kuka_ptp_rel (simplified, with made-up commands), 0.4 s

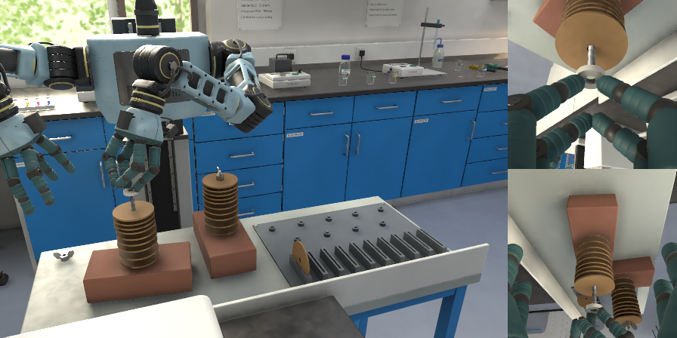R joints 119 56 -116 91 -57 73 38, 522 -232 224, 7 37 -93, -99 17 0, 112, tips 19 -66 131, 19 66 131, -19 66 131, -19 -66 131. L joints 69 -3 -49 75 51 -94 -83, 551 -103 224, 27 -37 -89, 79 62 -2, 9, tips 18 11 130, 19 -14 130, -19 -6 128, -19 6 128. Torso joints 679. Base. Camera 1255 -88 534, -87 28 -39, 31 95 0

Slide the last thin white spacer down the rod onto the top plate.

L: PTP_REL {A1 -1.05, A2 0.38, A3 -0.42, A4 0.29, A5 -0.31, A6 0.81, A7 -0.14}
L: GRIP(0.0)
